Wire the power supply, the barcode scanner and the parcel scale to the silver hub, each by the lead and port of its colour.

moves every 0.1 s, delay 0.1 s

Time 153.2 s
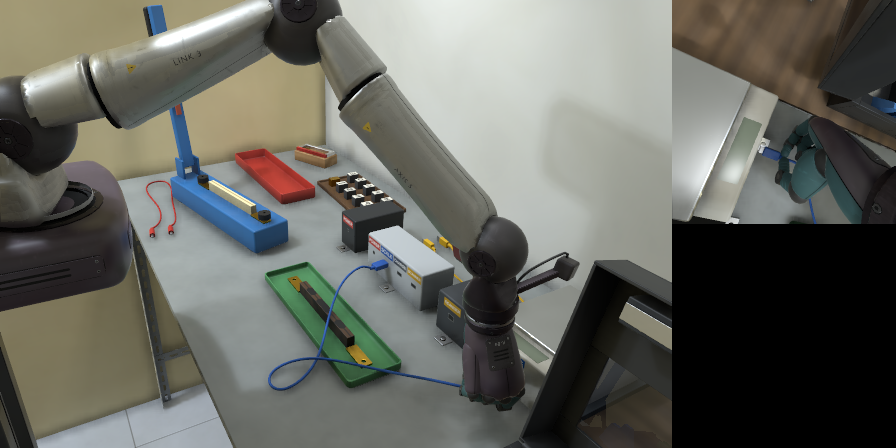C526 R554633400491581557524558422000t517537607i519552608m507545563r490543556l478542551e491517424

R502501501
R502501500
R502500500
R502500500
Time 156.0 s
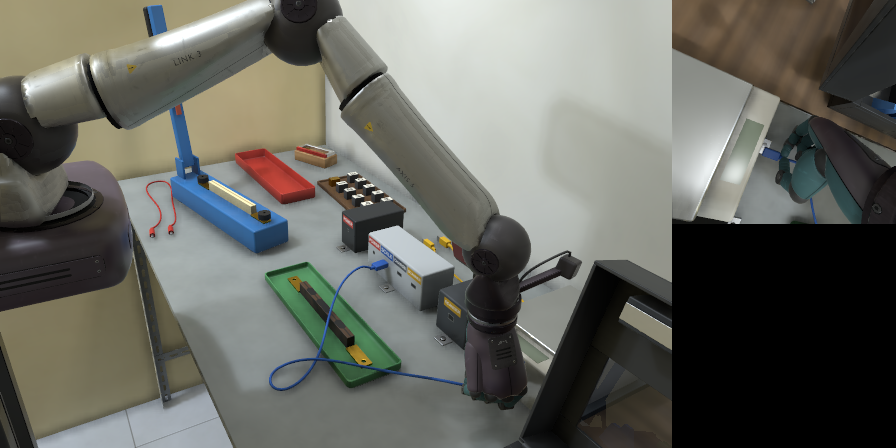C526 R555633400491581557524558422000t516538607i519552608m507545563r490543556l478542551e491517424

R499499499
R499498498
hold
R500500498
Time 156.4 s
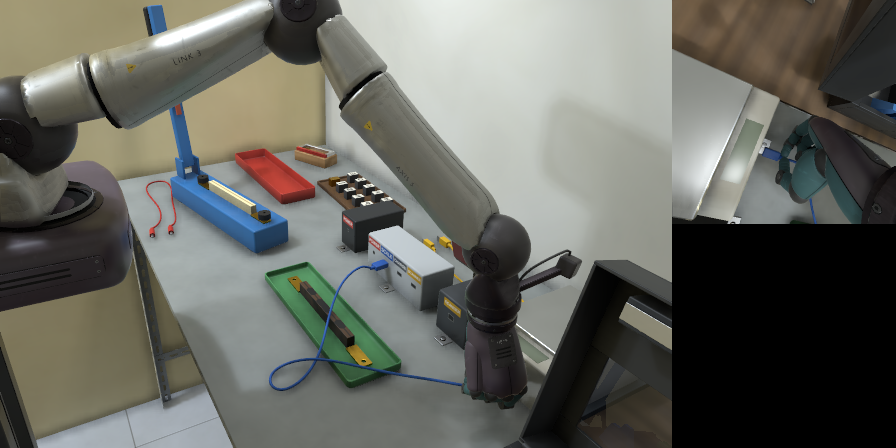C526 R555632400491581557524558422000t516538607i519552608m507545563r490543556l478542551e491516424

R501501499
R501501500
R501500500
hold
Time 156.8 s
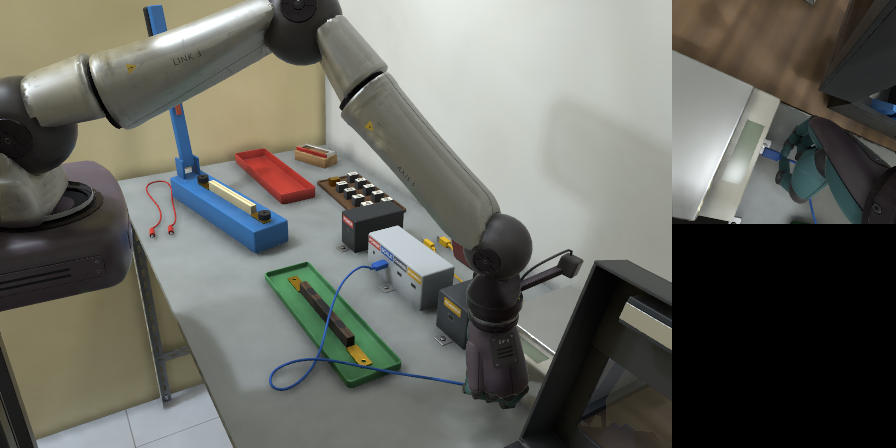C526 R555632400491581557524558422000t516538607i519552608m507545563r490543556l478542551e491517424

R501500500
hold
R502500501
R503500501
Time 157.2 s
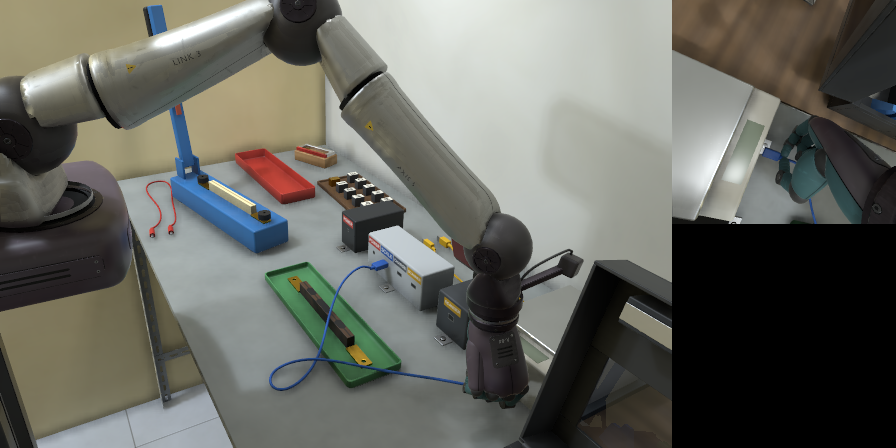C526 R555632400491581557524558422000t516538607i519552608m507545563r490543556l478542551e491517424

hold
R503500501
hold
hold
hold
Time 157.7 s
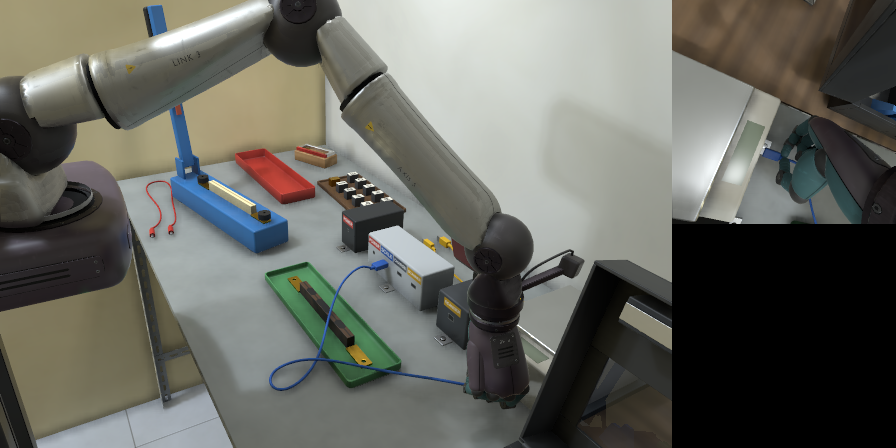C526 R555632400491581557524558422000t515538607i519552608m507545563r490543556l478542551e491517424

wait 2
R501500501
R499500500
R498500499
R497500498
R498501498
